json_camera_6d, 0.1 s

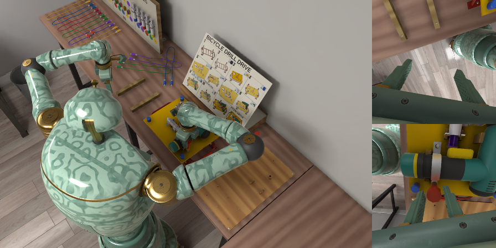R 8 77 1401, 0 57 82, 55 -69 47, 34. L -352 -188 1486, 1 56 83, 13 82 -56, 81. Base. Camera 1349, 0 -56 -83
{"right": {"position": [0.008, 0.077, 1.401], "rotation": [-0.834, -0.455, 0.313, 0.552, -0.687, 0.473], "gripper": 0.034}, "left": {"position": [-0.352, -0.188, 1.486], "rotation": [0.992, -0.111, 0.065, 0.128, 0.819, -0.559], "gripper": 0.081}, "base": [0.000, 0.000, 0.000]}

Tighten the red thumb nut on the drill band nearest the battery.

{"right": {"position": [0.008, 0.077, 1.401], "rotation": [-0.991, -0.107, 0.076, 0.131, -0.816, 0.563], "gripper": 0.034}, "left": {"position": [-0.352, -0.188, 1.486], "rotation": [0.992, -0.111, 0.065, 0.128, 0.819, -0.559], "gripper": 0.081}, "base": [0.000, 0.000, 0.000]}
